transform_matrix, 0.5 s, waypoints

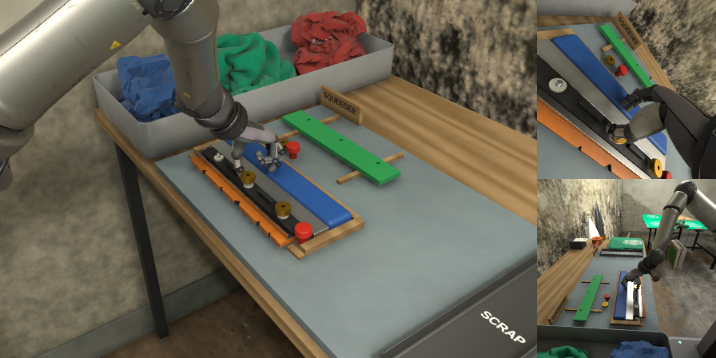R 495 -77 58, 0 -1 -100, 100 -4 0, 39, tips 19 14 104, 20 65 105, 5 66 105, -8 34 55. Base. Camera 85 -756 582, 44 69 -57, 83 -56 -3
matrix: 0.040 0.999 -0.003 0.495 0.999 -0.040 -0.005 -0.077 -0.006 -0.003 -1.000 0.058; gripper: 0.039; thumb: 0.019 0.014 0.104; index: 0.020 0.065 0.105; middle: 0.005 0.066 0.105; ring: -0.008 0.034 0.055
base: 0.000 0.000 0.000

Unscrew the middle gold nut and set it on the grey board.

matrix: 0.032 0.999 -0.003 0.485 0.999 -0.032 -0.004 -0.088 -0.004 -0.003 -1.000 0.058; gripper: 0.042; thumb: 0.010 0.011 0.105; ring: -0.008 0.033 0.055
